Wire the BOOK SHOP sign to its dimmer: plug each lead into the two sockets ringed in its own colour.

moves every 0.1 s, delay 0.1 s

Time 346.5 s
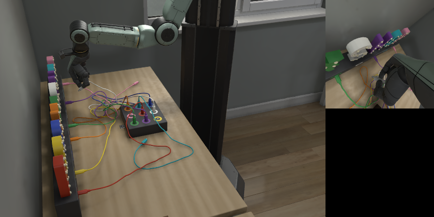C533 R422673553527593477442535574000t523542628i525567631m508554575r486552567e509615570

R501527499497516509500
R501528499496515510500
R500530499496515510500
R499531499496516510500
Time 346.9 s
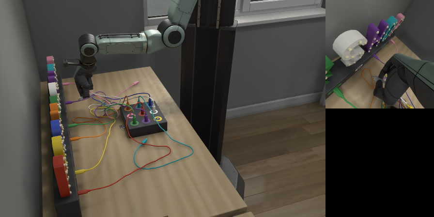C533 R422686552508595468456532584000t523542628i525567631m508554575r486552567e516618571

R495532497495516510500
R491531496495515509500
R485522495495512507500
R481513494496509506500
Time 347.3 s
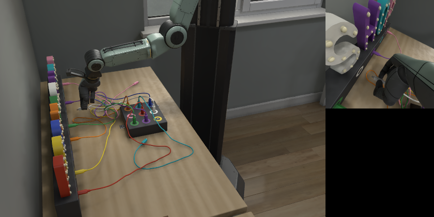C533 R418699551487592462472533590000t524542628i525567631m508554575r486552567e518618571

R483506495
R488502496
R493500497t502516492i503484491
R498500499t501512494i502488493m500500499
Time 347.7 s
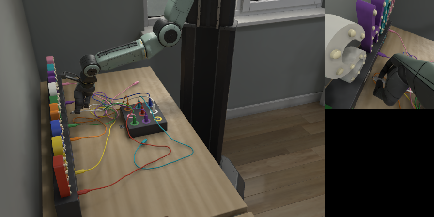C533 R411702549481590461476534591000t524542628i525567631m508554575r486552567e512616569

Rt501508497i502492496
Ri502492496
hold
Rm500500501
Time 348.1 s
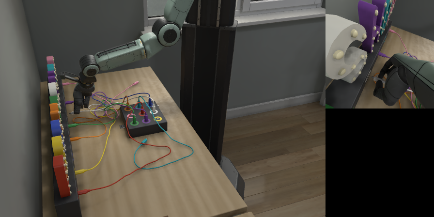C533 R410702549481590461476534591000t523541629i525567631m508554575r486552567e511615569

hold
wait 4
R498499499500501500500
R496498497500502500500
R496498497
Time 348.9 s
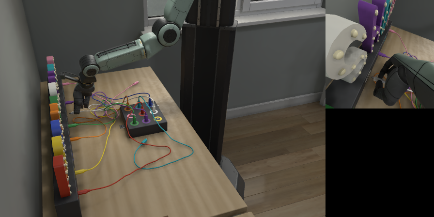C533 R410702548481590461477534591000t523541629i525567631m508554576r486552567e511615569

R497499498500501500500
R497500499
R497500499
R497499499
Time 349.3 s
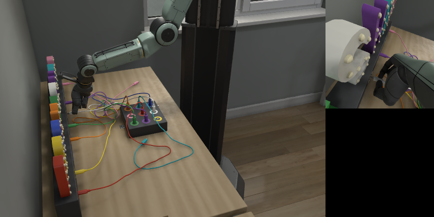C533 R408701547480590461478534591000t523541629i525567631m508554576r486552567e508614568

R497499499
R497500499
R496500499t501509496i501491495
R496500499t502511494i501489493
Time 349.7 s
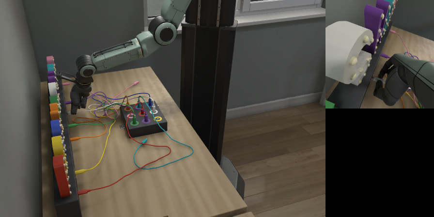C533 R407701547480590461478534591000t523541629i525567631m508554576r486552567e507613567

R495499498t503513493i502487492
R495499498t503515492i503486491
Rt503517492i503484491
R495499499t504519490i504483489
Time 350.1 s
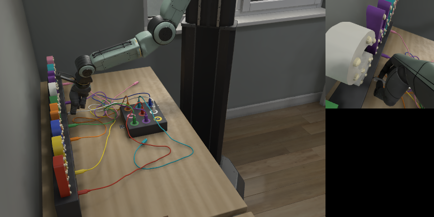C533 R407701547480590462478534591000t522542628i525567631m508554576r486552567e506613567

hold
hold
hold
R495500498
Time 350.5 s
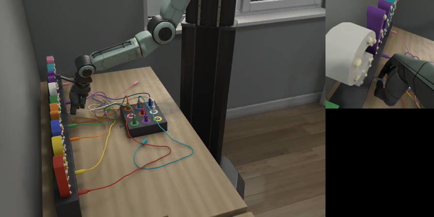C533 R406701547480590461478534591000t522542628i525567631m508554576r486552567e506613567

R494499498
R493499497
R492499497
R491498497
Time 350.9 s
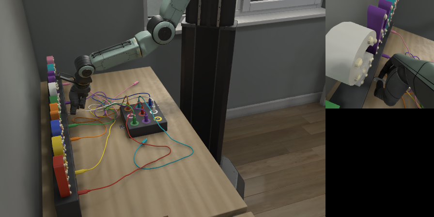C533 R406701547480590462478534591000t521542628i525567631m508554576r486552567e505612566

R490498497
R490498496
R492499497
R491498497
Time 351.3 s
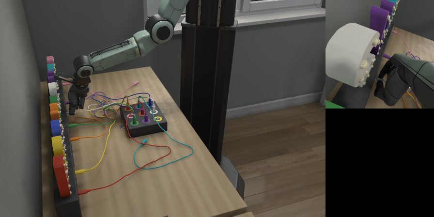C533 R405701546480590462478534591000t521542628i525567631m508554576r486552567e504611566

R490498496
R488498496
R488498496t504518491
R488498496
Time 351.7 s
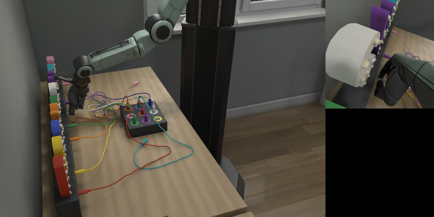C533 R405701546480590462479534592000t521542628i525567631m508554576r486552567e503611566

hold
hold
hold
R494498498t503509496i502491495
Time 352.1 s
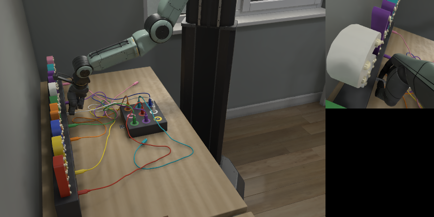C533 R405701546480590462479534592000t519542628i525567631m508554576r486552567e502611565

R498498499t501500500i500499500
R499499499t500499500i500501500
R499499499
Rt500499500
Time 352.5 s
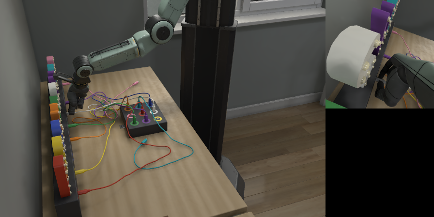C533 R404701546480590461478534591002t519541628i524569631m508554576r486552567e504612566

R500498501i500500499
R501495502t500494501i499505499m500500501r500500501
R503492504t502493501i499510499m500499506r500498506
R508489506t502496500i499508500m500499507
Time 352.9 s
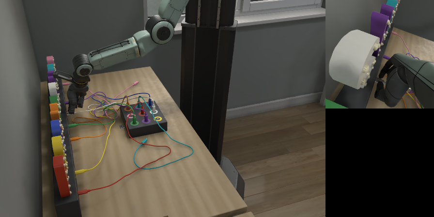C533 R404699547480590461478534591007t519537629i524572630m508554576r486552567e504612566

R512487508t502500500i499503500m500500507r500499506
R515487510m500500507r500499506
R516488510i500499500m500499506r500499506
R512492507t501500500m500499505r500499505
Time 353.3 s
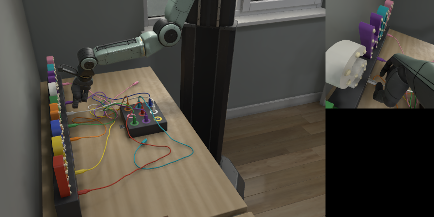C533 R410694550480590461478534591011t521536629i523577630m508553586r486549576e512616569

R506496504
hold
R500500500
hold
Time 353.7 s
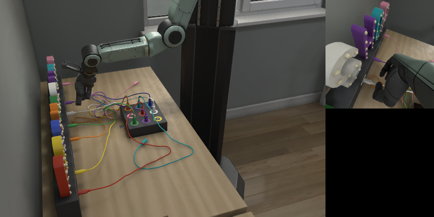C533 R413692552480590461478534591010t522536629i523577630m508552590r486549580e516618571

hold
R501493500
R501485500
R500479501501497498500
R500476501502493495500
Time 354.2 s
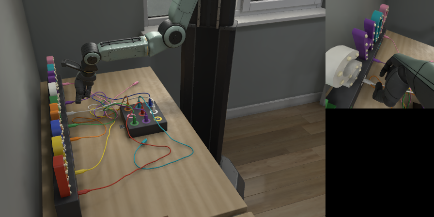C533 R413689552480590461478534591010t522536629i523577630m508552590r486549580e517618571

R500474502503488493500
R501474504503485491500
R504478510503484490500
R506483515503484489500
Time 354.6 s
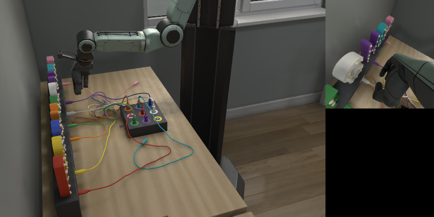C533 R414678553495593463467533588010t522536629i523577630m508552590r486549580e514617571

R508488517502484489500
R509492518501484490500
R509495519501484491500
R508496518501483491500
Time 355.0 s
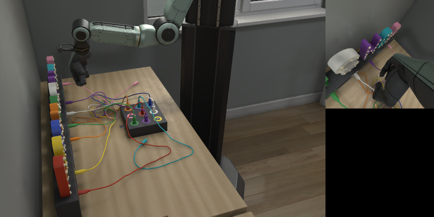C533 R418672560518593467452537579010t522536629i523577630m508552590r486549580e510616574

R508497518500483490500
R508498517499483490500
R508500517499483491500
R509500517499483491500
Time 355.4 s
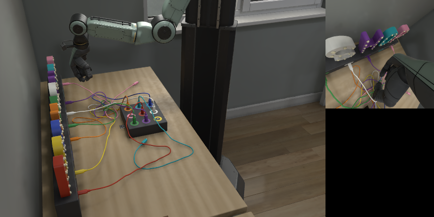C533 R423671568539589474439546565010t522536629i523577630m508552590r486549580e507614577

R508500516498484491500
R507500516498484492500
R508500515497483492500
R508500515497483492500
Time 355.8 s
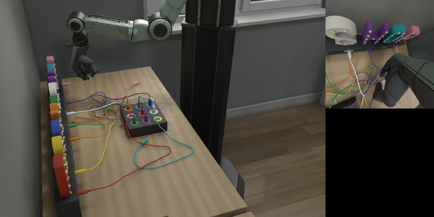C533 R427670576555582484431556547010t522536629i523577630m508552590r486549580e504613579

R508500515496483492500
R509500514496483493500
R510500513495483493500
R510500513495483493500
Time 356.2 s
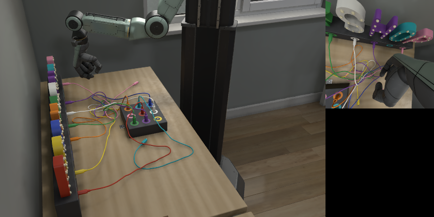C533 R432670583567574496429566524010t522536629i523577630m508552590r486549580e501611582

R509500513495483494500
R510501512494483495500
R511500512493483496500
R512500512493483497500
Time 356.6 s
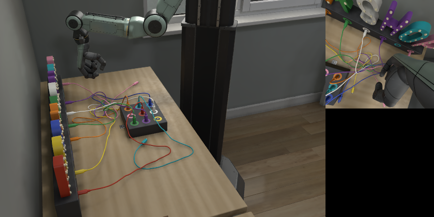C533 R436670589573568508432573500010t522536629i523577630m508552590r486549580e500611584

R512500511494482500500
R513500510494482502500
R515500509495483503500
R516500509495483504500
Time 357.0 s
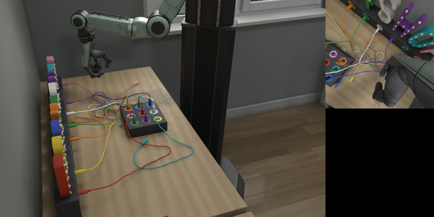C533 R442670595569569521436573474010t522536629i523577630m508552590r486549580e505613586

R517500508495482504500
R517500507496482504500
R518500506496483504500
R519500505496483504500
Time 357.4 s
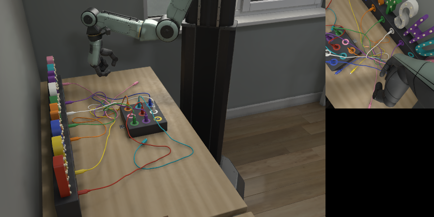C533 R448670599557575534441566452010t522536629i523577630m508552590r486549580e515618587

R520500504496482504500
R521500503497482504500
R521501503497482504500
R521503503497482503500
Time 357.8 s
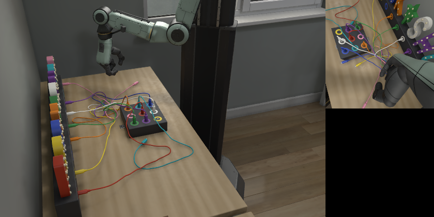C533 R456671601540581542452558434010t522536629i523577630m508552590r486549580e527621586

R521505503496482501500
R520507503496482500500
R518511502496482499500
R517514502495482498500
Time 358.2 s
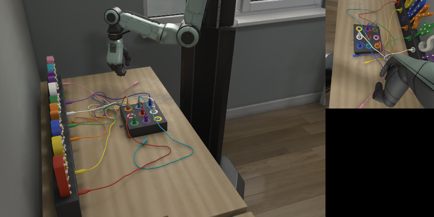C533 R465673602525585547471552420010t522536629i523577630m508552590r486549580e537623585

R513518502494482498500
R508521501494482497500
R504523500493483496500
R501523498492484495500
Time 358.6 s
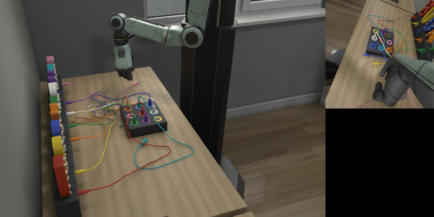C533 R470681603514588545496546411010t522536629i523577630m508552590r486549580e541624584

R501523496491485494500
R503521495490486493500
R503518494489487492500
R503516492488488491500
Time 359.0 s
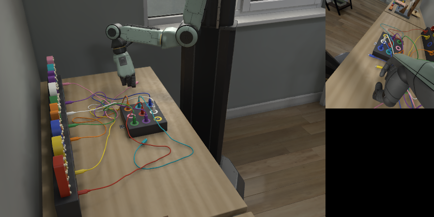C533 R471691601513593536521532408010t522536629i523577630m508552590r486549580e535623586

R502513492489489490500
R502510493490490489500
R501508495491492490500
R501505497493493492500
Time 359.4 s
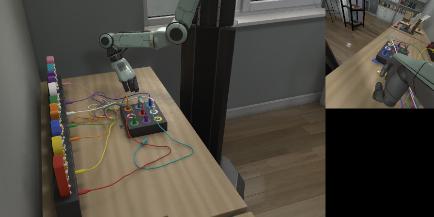C533 R472697597522595522541512410010t522536629i523577630m508552590r486549580e523620589

R501503498496495495500
R501501498498497497500
R501501499499499498500
hold
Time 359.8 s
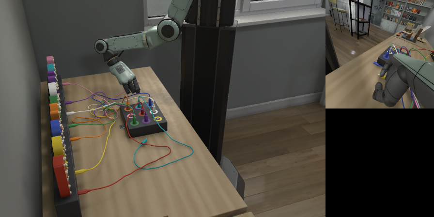C533 R473699596529594517549501413010t522536629i523577630m508552590r486549580e516618590

hold
hold
hold
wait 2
R502502499499504500500
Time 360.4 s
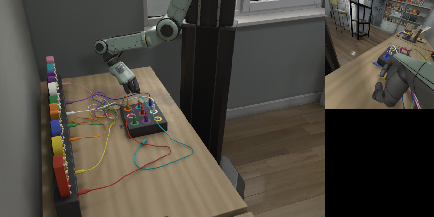C533 R473699596530594517549501413010t522536629i523577630m508552590r486549580e515617591

R504504499499509500500
R506505498500513500500
R506506498500516500500
R507507498500517500500
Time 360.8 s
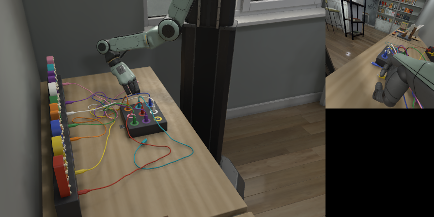C533 R475701595532594513538500407010t522536629i523577630m508552590r486549580e518618591

R507508498500517500500
R507507496500516500500
R507507495500516500500
R506506494500517501500
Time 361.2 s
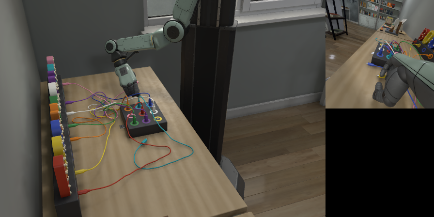C533 R478704593534594504513500401010t522536629i523577630m508552590r486549580e524620592

R506505492500517500500
R505504492500517500500
R503504491500516501500
R503504490500516500500
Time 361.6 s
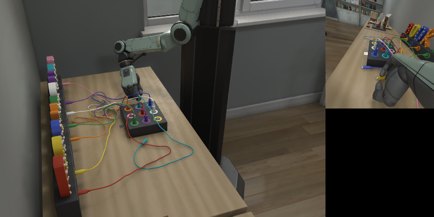C533 R480706590534594496487500401010t522536629i523577630m508552590r486549580e532622590

R503503491500516500500
R503502492500514501500
R503502494500511501500
R502501496500507500500
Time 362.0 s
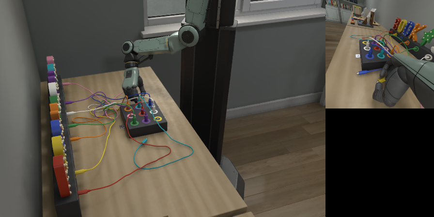C533 R481707585532594488464500407010t522536629i523577630m508552590r486549580e541624587

R500500497500504500500
R500501499500502500500
hold
R500500500
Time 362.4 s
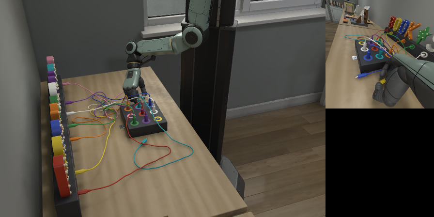C533 R481708584531594485457500410010t522536629i523577630m508552590r486549580e544624586

hold
hold
R501505498
R502510497
R501512498
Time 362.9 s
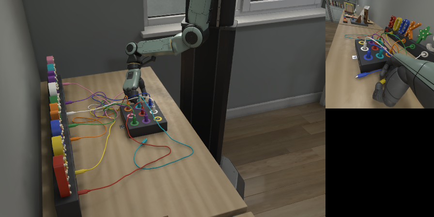C533 R482709583531594485457500410010t522536629i523577630m508552590r486549580e543624586

R500510499500499500500
R498506501500493500500
R495502503500487500500
R494499504500484500500
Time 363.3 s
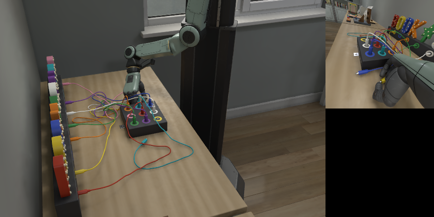C533 R481713583532594488464500407010t522536629i523577630m508552590r486549580e540624587

R494500503500483500500
R494500503500483500500
R495499503500483500500
R495499503500483500500
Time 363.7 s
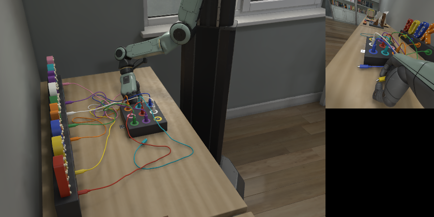C533 R479713585534594496489500401010t522536629i523577630m508552590r486549580e530622590

R494500502500483500500
R494500502500483500500
R495500502500483500500
R495499502500484500500
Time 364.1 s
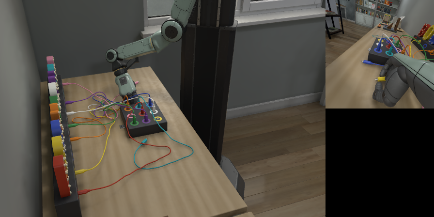C533 R476713587534594505515500401010t522536629i523577630m508552590r486549580e520619591

R495499502500484500500
R495500501500483500500
R496500500500484500500
R497501499500490500500
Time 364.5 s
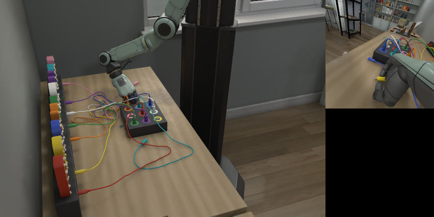C533 R474713588531594513540500408010t522536629i523577630m508552590r486549580e512616591

R499502497
R499502496
R500502497
hold
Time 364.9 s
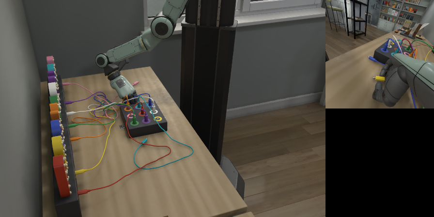C533 R473713587530594515545500411010t523536628i523577630m508552590r486549580e509615590

hold
R500500497500493500500
R500499495500487500500t499500500
R499500495500485500500t498500500
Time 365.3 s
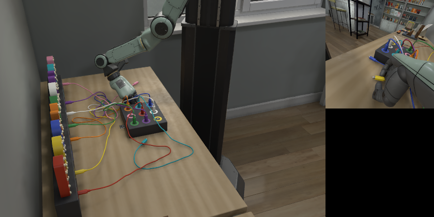C533 R473713586529594517551500414010t523536628i523577630m508552590r486549580e508615589

R499501496500487500500t499500500
R499501497500493500500
R500502499r500499500
R500502500
